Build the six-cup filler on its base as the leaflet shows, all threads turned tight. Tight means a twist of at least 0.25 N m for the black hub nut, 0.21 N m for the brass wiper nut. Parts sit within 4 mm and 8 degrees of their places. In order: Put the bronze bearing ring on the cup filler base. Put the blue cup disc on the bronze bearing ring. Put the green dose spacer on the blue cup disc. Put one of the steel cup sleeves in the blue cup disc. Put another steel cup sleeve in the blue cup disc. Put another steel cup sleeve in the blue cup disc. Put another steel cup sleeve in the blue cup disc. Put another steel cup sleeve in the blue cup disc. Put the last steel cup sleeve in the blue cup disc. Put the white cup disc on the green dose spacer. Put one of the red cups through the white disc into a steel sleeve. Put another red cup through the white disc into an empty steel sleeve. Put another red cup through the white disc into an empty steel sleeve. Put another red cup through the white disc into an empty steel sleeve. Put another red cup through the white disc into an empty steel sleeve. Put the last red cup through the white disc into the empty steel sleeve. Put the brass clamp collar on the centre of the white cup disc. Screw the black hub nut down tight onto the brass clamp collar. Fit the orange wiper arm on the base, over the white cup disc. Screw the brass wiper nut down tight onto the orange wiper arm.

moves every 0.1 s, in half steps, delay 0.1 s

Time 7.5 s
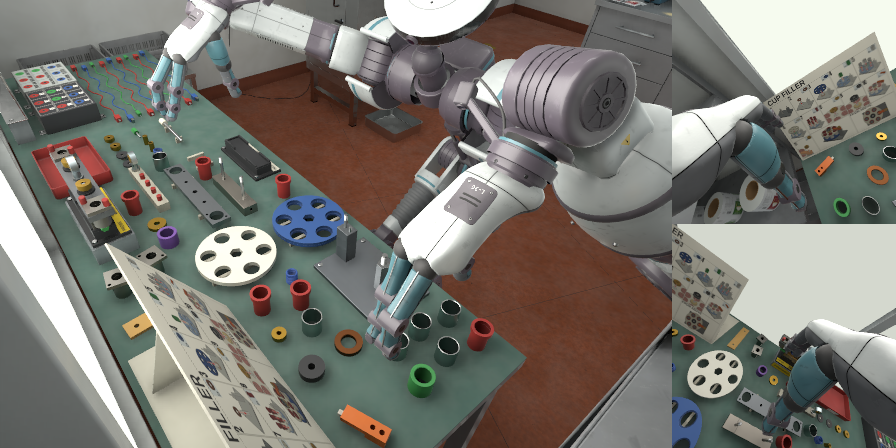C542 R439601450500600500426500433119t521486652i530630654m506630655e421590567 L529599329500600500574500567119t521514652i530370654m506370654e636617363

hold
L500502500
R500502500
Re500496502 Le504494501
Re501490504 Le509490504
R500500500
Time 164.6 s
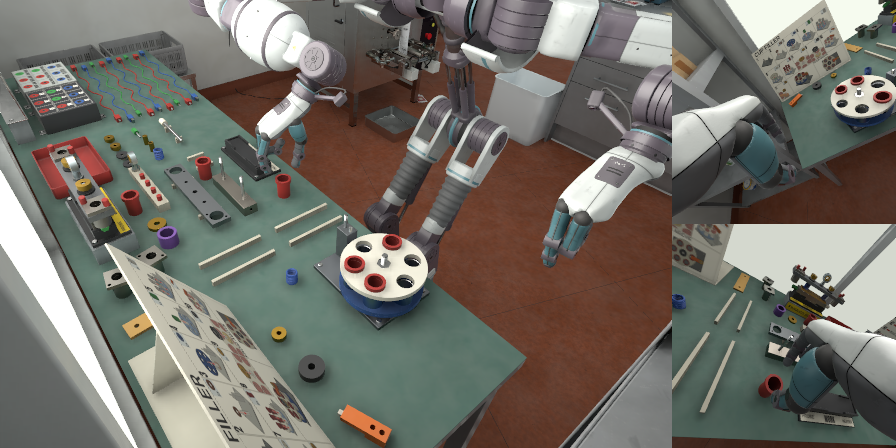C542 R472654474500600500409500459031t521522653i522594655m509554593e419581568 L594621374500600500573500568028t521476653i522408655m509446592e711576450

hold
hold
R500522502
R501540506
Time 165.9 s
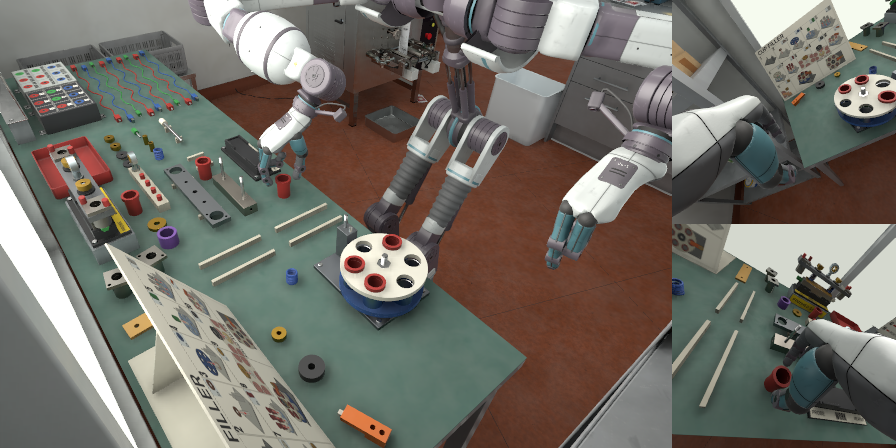C542 R472664475500600500409500459031t521522653i522594655m509554593e420587567 L594621373500600500572500569028t521476653i522408655m509446592e711576451

hold
Rt500504500i500495500
Ri501495500
Rt500503500i501495500
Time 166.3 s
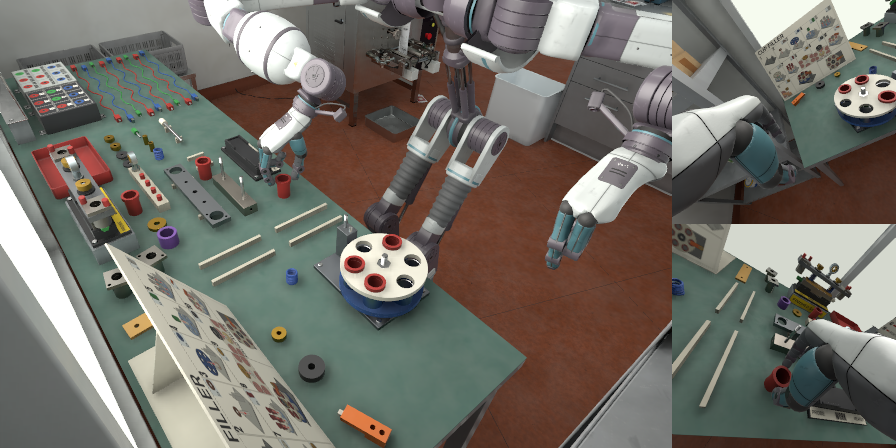C542 R472664475500600500409500459023t521528653i522588655m509554593e420587568 L594621373500600500572500569028t521476653i522408655m509446592e711576451

Rt500503500i501495500
Rt500501500i500498500
Rt501507499i501492498m500500497
Rt501514497i501487496m500499496
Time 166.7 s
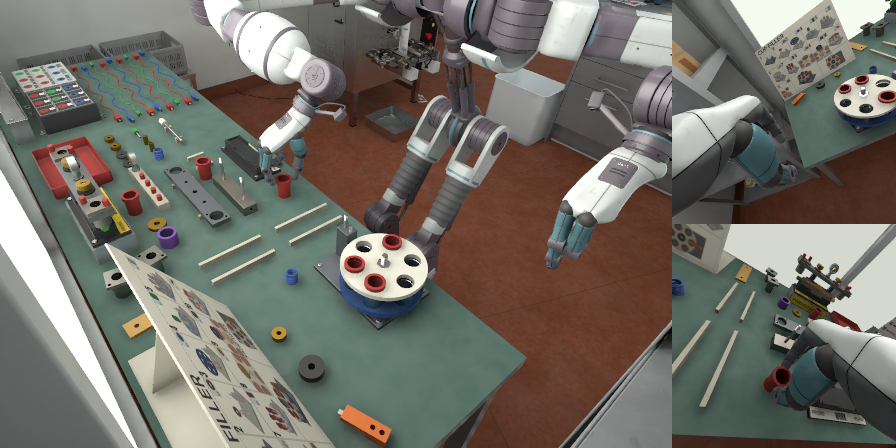C542 R472664475500600500409500459021t521528653i523585655m509554593e420587568 L594621373500600500572500569028t521476653i522408655m509446592e711576451

R505486493500498500500t501516497i502485496
R512460481500496500500t501517497i502485497m500500496
R525440464500494500500m500500496e507464456
R541434444500494500500m500500496e512460430
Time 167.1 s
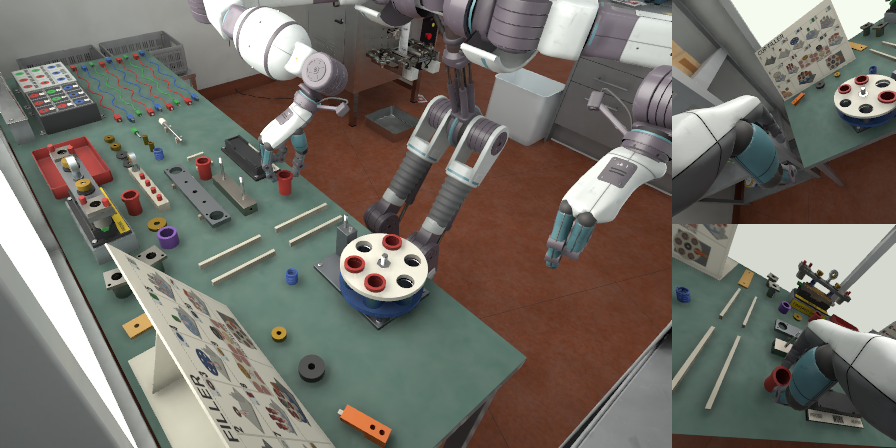C542 R474658472500600500409500458018t521530653i523584655m509554588e420585566 L594621374500600500572500569028t521476653i522408655m509446592e711576451

R550436428502492500500m500500496e519466414
R555442421502492500500e526472409
R557446420500492500500m500500496e528472410
R557450422500492500500e534474411
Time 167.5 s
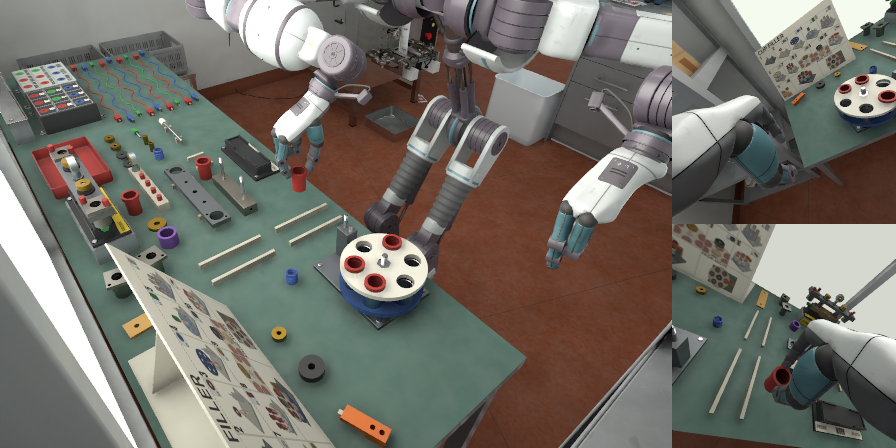C542 R485645456500600500412500453018t521530653i523584655m509554583e424578549 L594621373500600500572500569028t521476653i522408655m509446592e711576450

R557452422500492500500m500501497e537476414
R558450418498492500500e540474418
R558454418498492500500e544476419
R558452418498492500500t502515497m500501498e545474425
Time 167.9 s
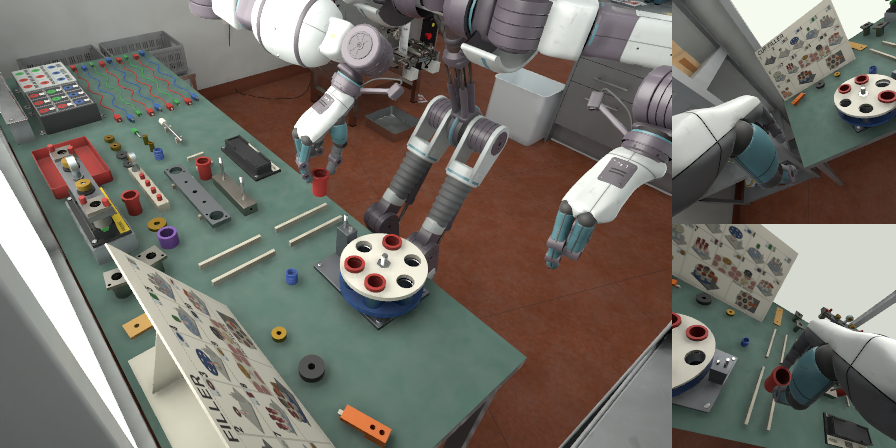C542 R497634439500600500415500447019t521530653i523584655m509555580e432572529 L594621374500600500572500569028t521476653i522408655m509446592e711576450

R558458418500490498500e552478426
R560464416500490498500e554480427
R560484416498492500500e556492429
R558512418498492500500e557508433
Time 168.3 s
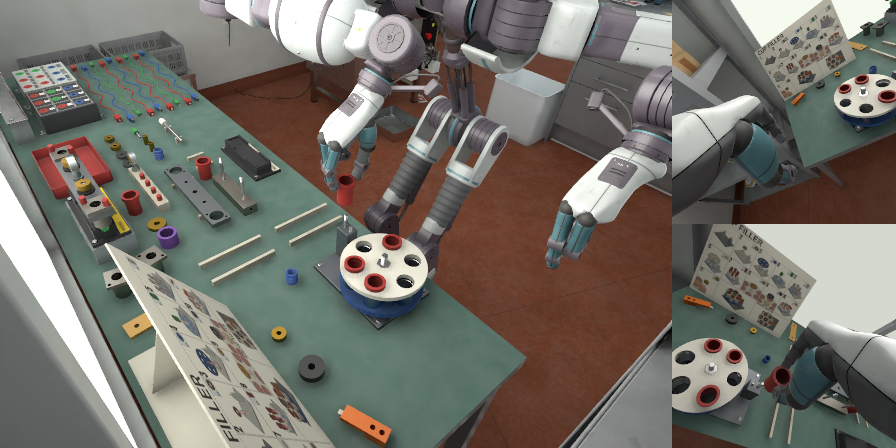C542 R510625421500600501419501442019t521530653i523584655m509555578e443567513 L594622374500600500572500569028t521476653i522408655m509446592e711576450

R547540435498492500500e545522450
R529562461498494498500e526534470
R509560484496496499500
R501546496
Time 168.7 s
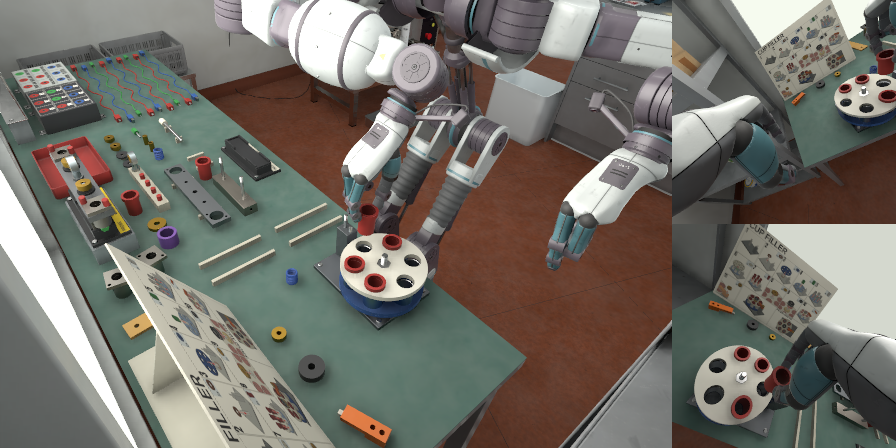C542 R519635408500600501422501438019t521530653i523584655m509555578e453570501 L594622373500600500572500569028t521476653i522408655m509446592e711576450

R498526500498498500500
R500516502
R500508500
hold
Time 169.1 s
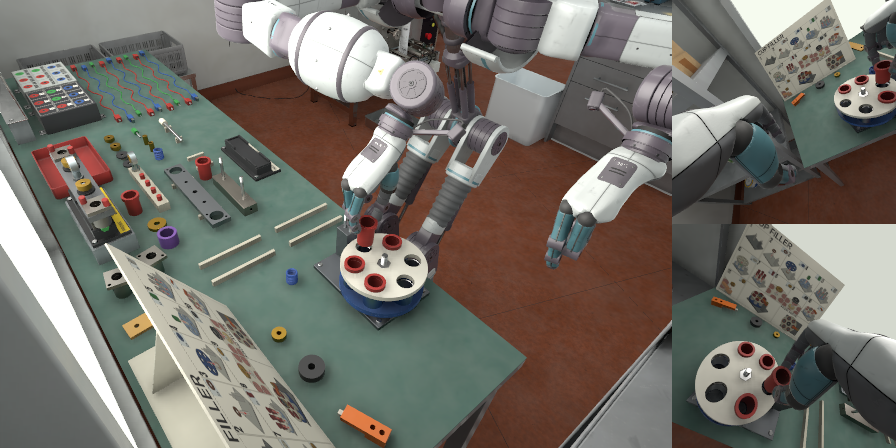C542 R519640408500600500422500437019t521530653i523584655m509555578e453574500 L594621374500600500572500569028t521476653i522408655m509446592e711576451

hold
Rt503515496i502485496
hold
R496504501505500493500
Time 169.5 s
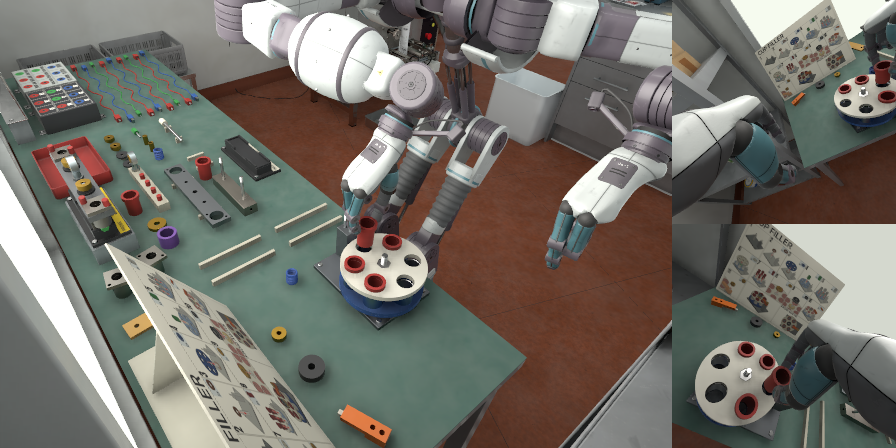C542 R518640408500600500422500437019t522530653i523584655m509555578e453575501 L594621373500600500572500569028t521476653i522408655m509446592e711576451

R491512498512500481500
R487516495516500478500
R491518496511500485500
R493512495
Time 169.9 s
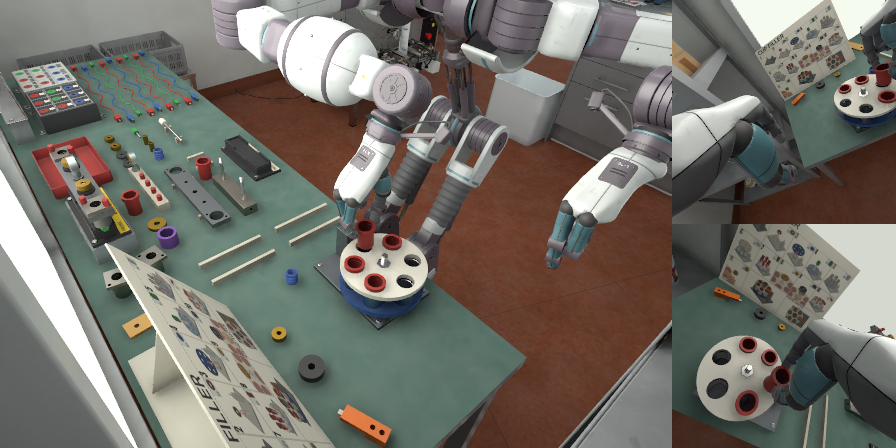C542 R517643408512599508423514438019t522530653i523584655m509555578e451579503 L594621373500600500572500569028t521476653i522408655m509446592e711576451

R495506495e500496500
R500502500492500510500
R510500508484500520500e505496495
R515502511484500520500e509514492
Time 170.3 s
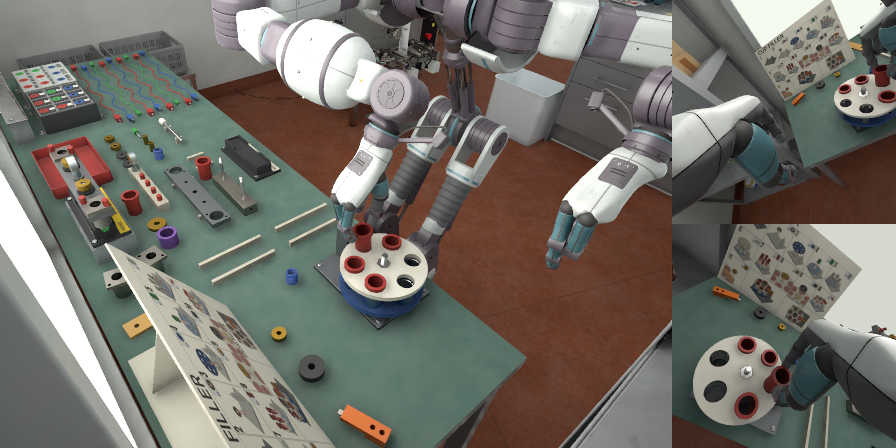C542 R517644408508600505423510437019t522530653i523584655m509555578e451579503 L594621373500600500572500569028t521476653i522408655m509446592e711576451

R510506508490500512500e507526494
R505506503e503522497
Re502512500
hold
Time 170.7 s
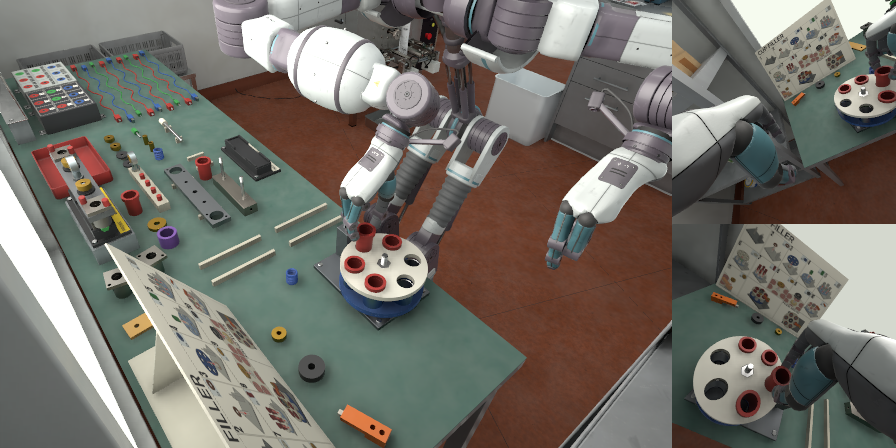C542 R518645409500600499422500437019t522530653i523584655m509555578e452583502 L594622373500600500572500569028t521476653i522408655m509446592e711576451

hold
hold
R500518500
R500534500e502538502
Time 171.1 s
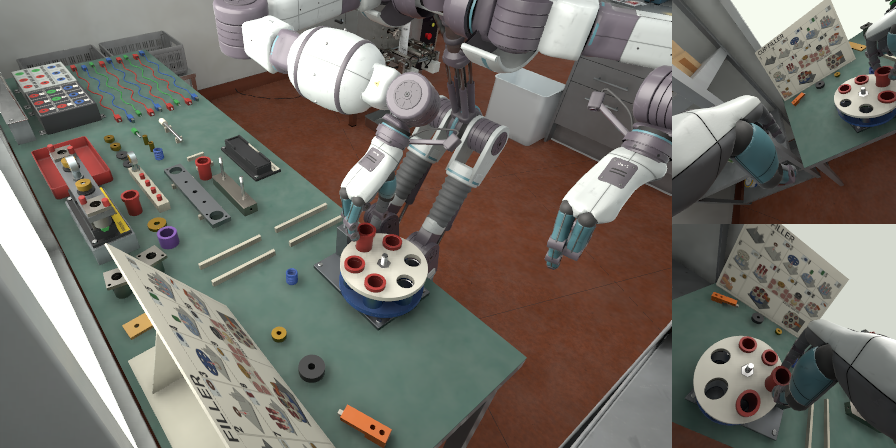C542 R518645409500600499422500437019t522530653i523584655m509555578e452583502 L594621374500600500572500569028t521476653i522408655m509446592e711576450

R500534500e503550503
R500524500e503542503
R500516500e503524503
R500512500e500512502
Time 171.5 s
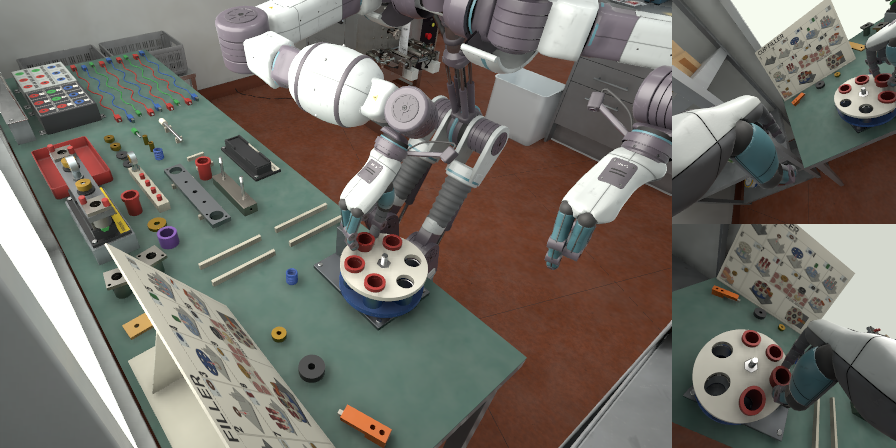C542 R518652409500600500422500437019t522530653i523584655m509555578e453592502 L594621373500600500572500569028t521476653i522408655m509446592e711576451

hold
hold
hold
hold
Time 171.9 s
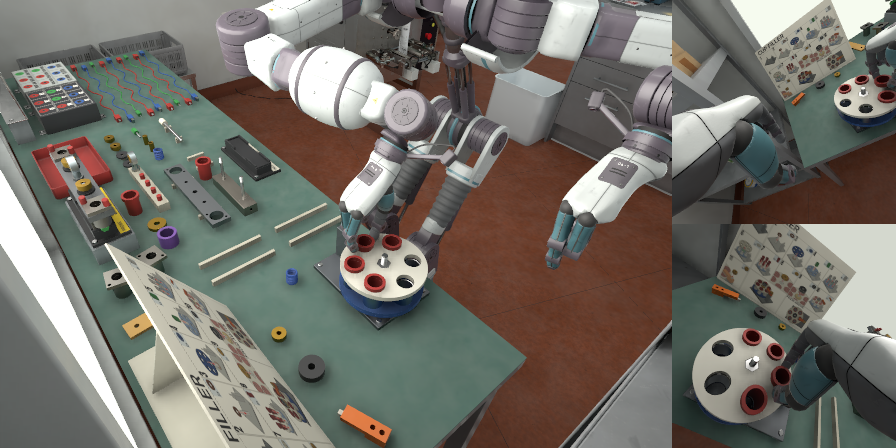C542 R518653409500600499422500437019t522530653i523583655m509555578e453593503 L594621373500600500572500569028t521476653i522408655m509446592e711576451

Rt501512498i502489497
R500500500t500504499i500496499
R500498500t500499500i500501500
hold
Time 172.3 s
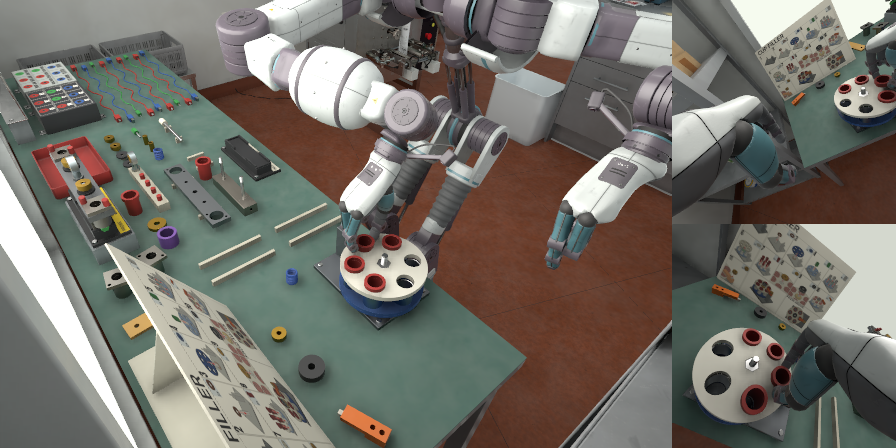C542 R518653409500600499422500437020t522529653i523584655m509555578e453593503 L594621373500600500572500569028t521476653i522408655m509446592e711576451

Rt500499500i500501500
R500494500
R498466502500496500500t500497500i499503500
R493438506500492500500t500495500i499506500m500499504
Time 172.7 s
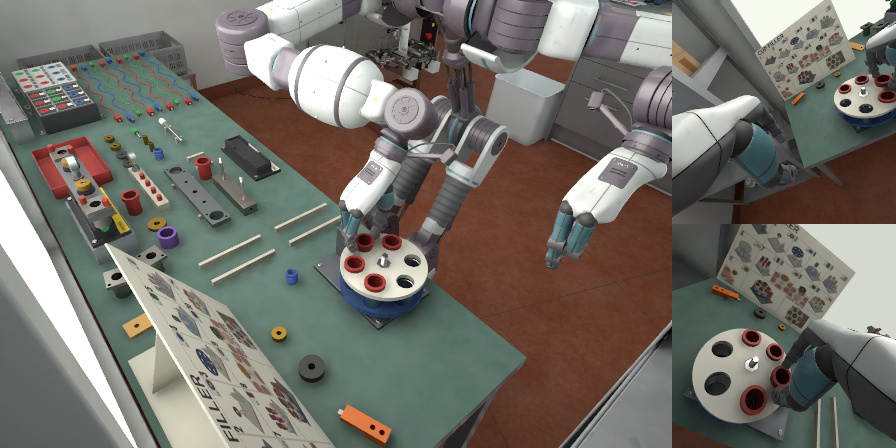C542 R518651409500600500423500437023t522528653i522586655m509555578e453593503 L594621373500600500572500569028t521476653i522408655m509446592e711576451

R470426523500482500500m500499507e459454537
R444434545500474500500t500498500i500503500m500501509e433452571
R423454561500470500500t500501500m500500508e419468599
R415480569500468500500m500500507e418484616
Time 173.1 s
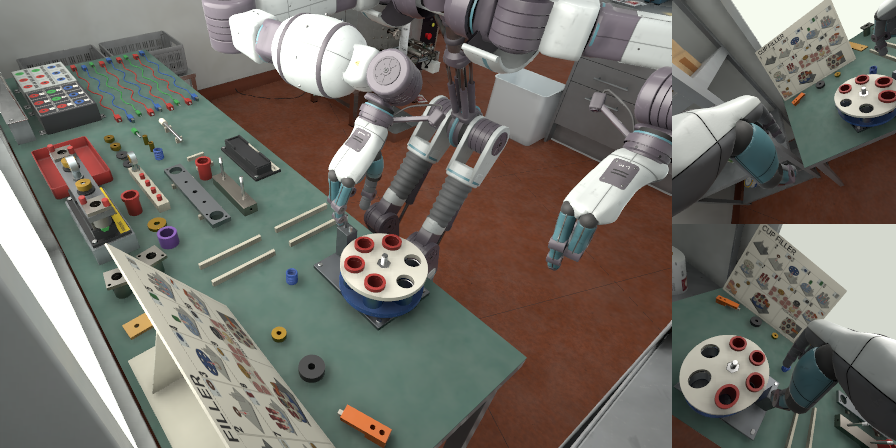C542 R510637415500600499433499426029t522523653i522592655m509555586e445584511 L594621373499600500572501569028t521476653i522408655m509446592e711576451

R411498572500468500500m500499505e423496627
R411502572502470498500e432500633
R413510572502470498500e441504637
R413512570500470500500e450502639
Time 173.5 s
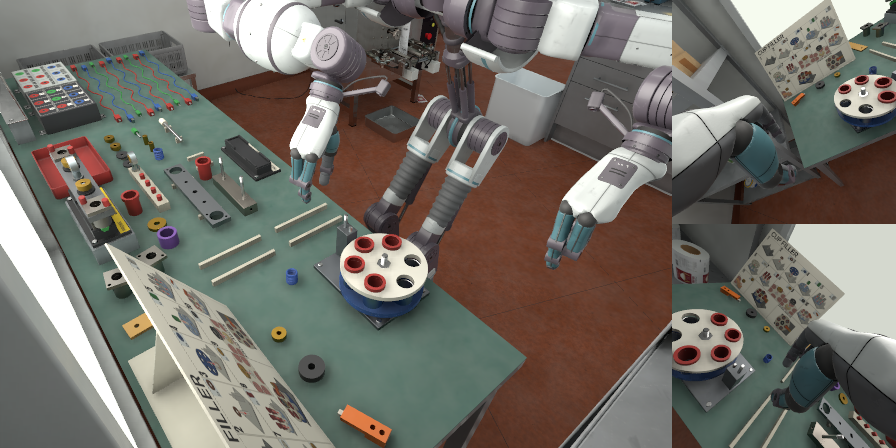C542 R491636431500600499452499412028t522525653i522592655m509554592e428582537 L594621373499600500572501569028t521476653i522408655m509446592e711576451

R413514572500470500500e460502639
R413512572502468498500e470502637
R413512572502468498500e480500635
R413514570502470500500e487496630
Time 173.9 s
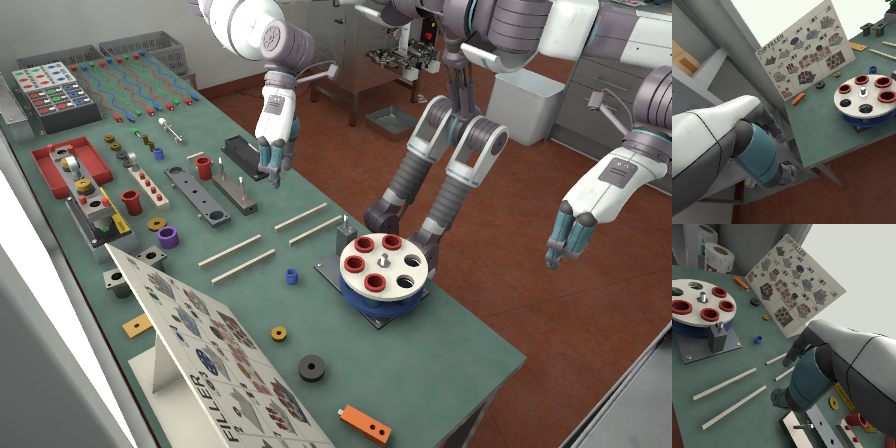C542 R473639446500600499474499403028t522525653i522592655m509554592e419583567 L594622374499600500572501569028t521476653i522408655m509446592e711576451

R413512570502470500500e495494622
R413514570502470498500e502496614
R411512570500470498500e508496605
R413514572500470500500e511496598
